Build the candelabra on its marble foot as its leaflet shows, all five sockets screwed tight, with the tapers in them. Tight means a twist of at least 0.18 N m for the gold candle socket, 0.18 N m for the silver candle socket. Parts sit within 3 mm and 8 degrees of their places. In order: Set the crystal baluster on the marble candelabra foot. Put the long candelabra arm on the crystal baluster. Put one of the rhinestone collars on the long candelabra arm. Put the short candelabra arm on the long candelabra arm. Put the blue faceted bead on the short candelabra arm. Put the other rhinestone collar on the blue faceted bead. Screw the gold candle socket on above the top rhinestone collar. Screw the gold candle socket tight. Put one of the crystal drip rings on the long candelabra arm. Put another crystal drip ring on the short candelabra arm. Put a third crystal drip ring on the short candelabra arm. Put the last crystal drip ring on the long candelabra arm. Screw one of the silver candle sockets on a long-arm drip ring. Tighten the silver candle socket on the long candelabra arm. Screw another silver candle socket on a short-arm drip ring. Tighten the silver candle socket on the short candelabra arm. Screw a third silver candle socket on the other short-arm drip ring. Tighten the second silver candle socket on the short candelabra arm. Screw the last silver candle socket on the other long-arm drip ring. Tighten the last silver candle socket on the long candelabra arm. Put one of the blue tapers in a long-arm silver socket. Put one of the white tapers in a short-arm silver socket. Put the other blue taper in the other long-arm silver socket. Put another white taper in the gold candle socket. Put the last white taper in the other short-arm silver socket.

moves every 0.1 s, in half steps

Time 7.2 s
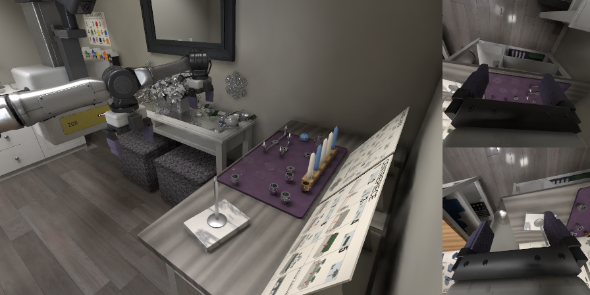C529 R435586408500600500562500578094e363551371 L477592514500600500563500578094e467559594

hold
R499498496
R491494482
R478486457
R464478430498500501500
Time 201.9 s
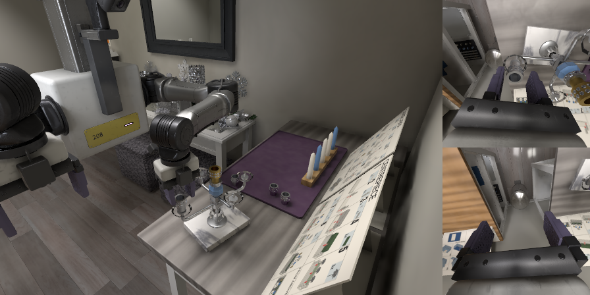C529 R428570328500600500563500578094e351551329 L471604376500600500583500556042e500564452

L520418531500484500506
L526410544500480500500
L527412550500476500500
L531430557500470500500
L536454566500466500500
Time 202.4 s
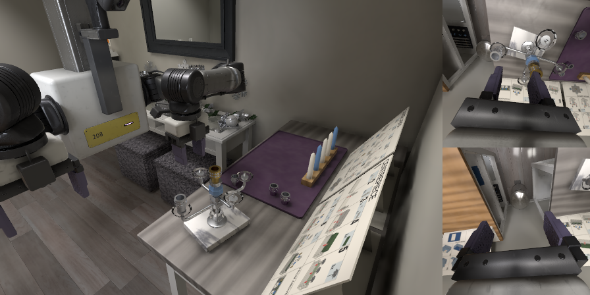C529 R428570328500600500563500578094e351551329 L479583389500600499568500574048e506552463

L541490572502464499500
L542522574503464501500
L541546572501464502500
L540560570500464500500
L540570569500466500500
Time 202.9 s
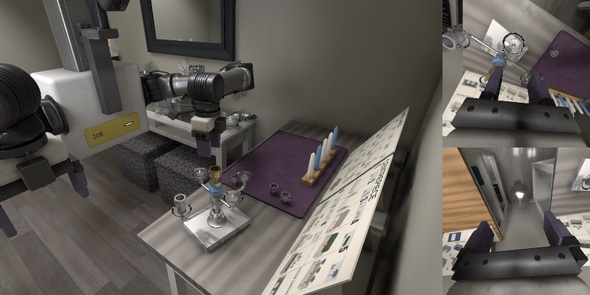C529 R428570328500600500563500578094e351551329 L490592409500600499539500592048e517556484

L539574567500468500500
L536576566501468502500
L536576564503468501500e514536569
L535578562502468499500e511532571
L535576562500470500500
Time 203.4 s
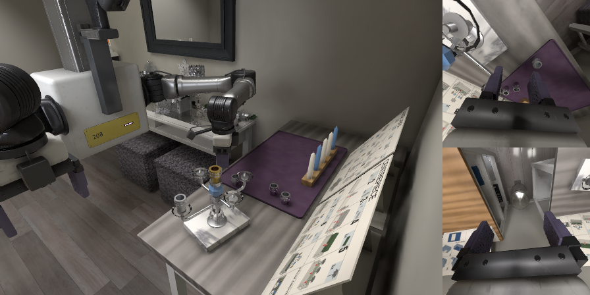C529 R428570328500600500563500578094e351551329 L500613427500600500509500600048e522567504

L536576564500470500500
L536574564500470500500
L531568557500472500500
L526558548500476500500
L520540533500482500500
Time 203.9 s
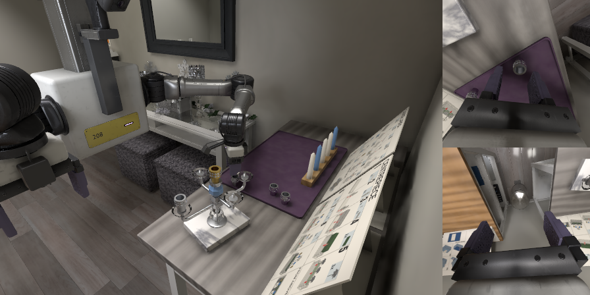C529 R428570328500600500563500578094e351551329 L509631442500600500484500599048e522576521

L512524521500490500500
L506512511500496500500
L503506503500498500500
L503502501
hold
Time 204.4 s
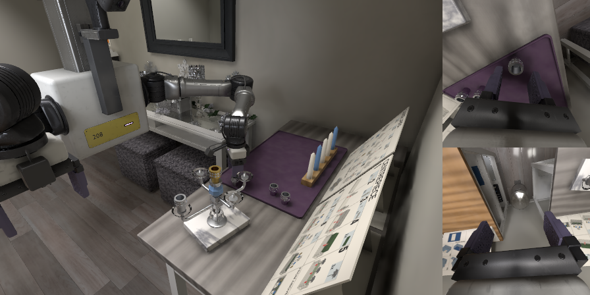C529 R428570328500600500563500578094e351551329 L510634444500600500480500598048e521578525

L500500500
hold
L500502500
L500516500
L500530500
L500538500
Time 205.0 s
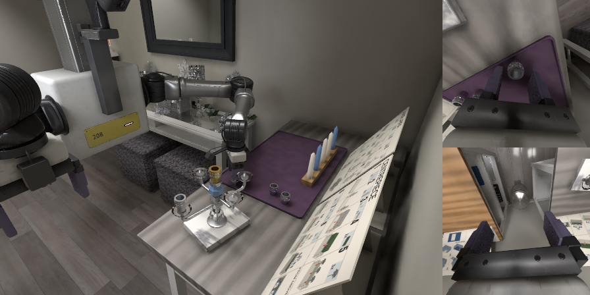C529 R428570328500600500563500578094e351551329 L510638444500600500480500598048e521580524

L500538500
L500532500
L500522500
hold
hold
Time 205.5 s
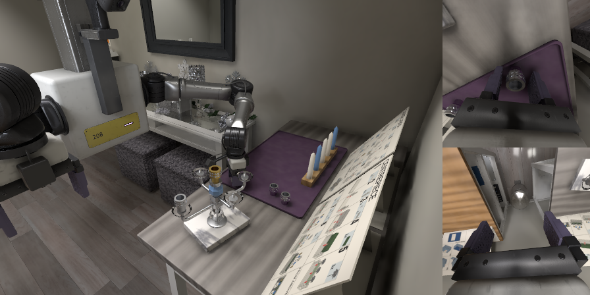C529 R428570328500600500563500578094e351551329 L510644444500600500480500598048e521583524

L500500500500500500460
L500500500500500500460
L500500500500500500460
hold
L500500500500500500460
L500500500500500500466
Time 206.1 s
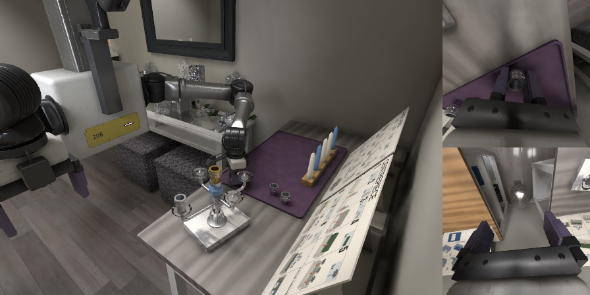C529 R428570328500600500563500578094e351551329 L510644444500600500480500598029e521583524

hold
hold
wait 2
L501478496500498500500e502482495
L502452489500494500500
L511428471500486500500
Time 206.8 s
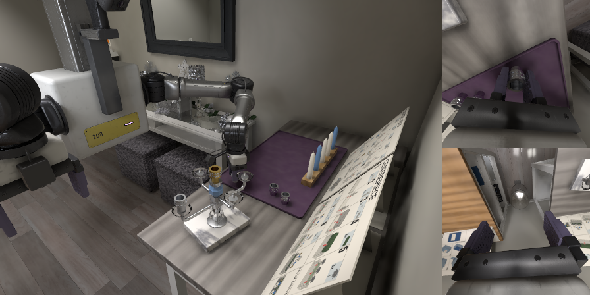C529 R428570328500600500563500578094e351551329 L511638442500600500477500597029e521580523

L515414454500480500500
L517406447500476500500
L517406447500474500500
L517406447500474500500
L518406445500474500500
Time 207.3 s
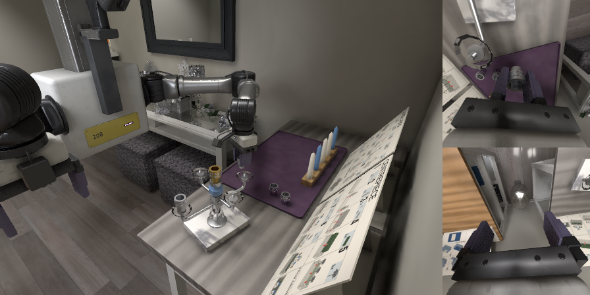C529 R428570328500600500563500578094e351551329 L515612428500600500455500589029e522570511

L518406445500474500500e495446444
L516408443499474498500e492446441
L509422435501470497500
L497442427500466500500
L487468422500464500500
